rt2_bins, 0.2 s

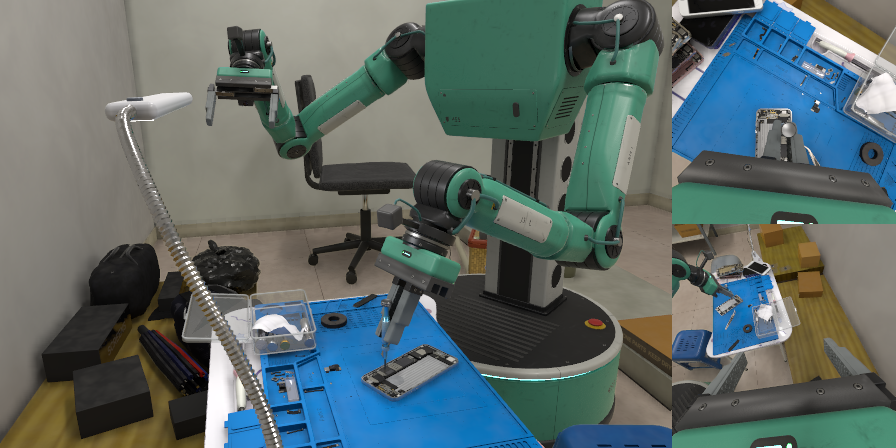R 593 -278 329, 54 50 -68, 73 -68 8, 110. L 706 183 73, 46 -12 -88, -25 -97 0, 9. Camera 1198 578 410, -68 -68 -28, -70 71 -3

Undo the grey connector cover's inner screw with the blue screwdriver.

0 128 128 128 128 128 128 0 128 127 128 127 128 184 254
